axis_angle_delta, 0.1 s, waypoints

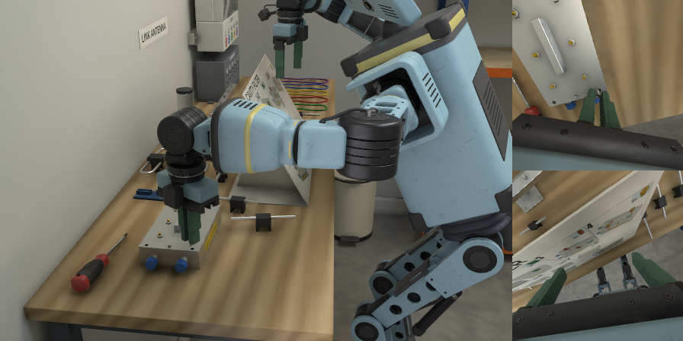R 379 52 1134, 0 0 -100, 0 -100 0, 110. L 335 634 951, 0 0 -100, -97 23 0, 9. Base. Camera -149 1353 1468, 40 -82 -41, -90 -43 -1

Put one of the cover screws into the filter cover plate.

right position: 0.1 0.0 0.0
left position: -0.3 0.1 -0.4; gripper: 0.0
base: 0.1 0.0 0.0
